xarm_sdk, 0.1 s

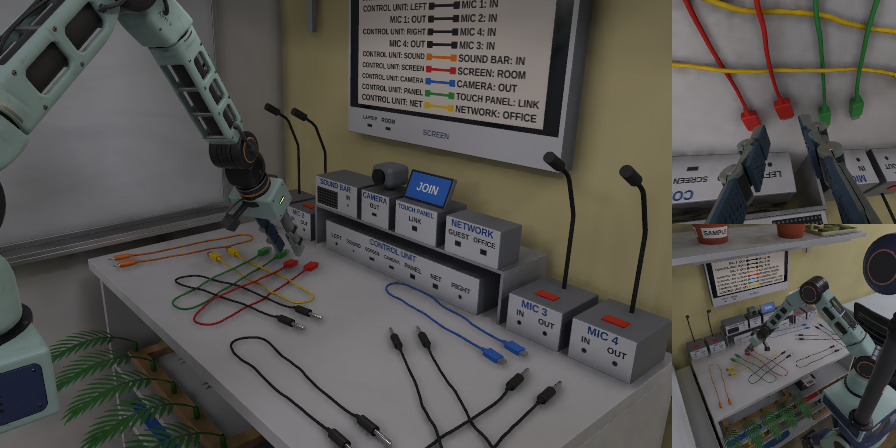R 642 266 878, 53 23 -82, -41 91 -1, 36. Base. Camera -4 -707 1309, 59 74 -32, 78 -62 0
arm.set_servo_cartesian([641.8, 266.3, 877.5, -179.3, 35.0, -155.6])
arm.set_gripper_position(224)
base.move(0.0, 0.0, 0.0)

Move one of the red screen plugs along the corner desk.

arm.set_servo_cartesian([646.2, 271.8, 851.5, -179.6, 35.4, -154.7])
base.move(-0.2, -0.2, 0.0)
